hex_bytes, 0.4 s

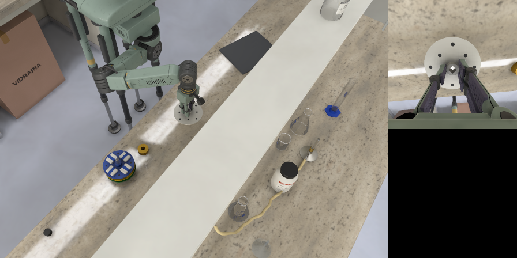R -1 1211 833, 0 100 0, -69 0 -73, 26. Base. Camera 2219, 2 86 52, 100 -2 0

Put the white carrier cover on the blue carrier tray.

838A636418047E9553D1A800800800
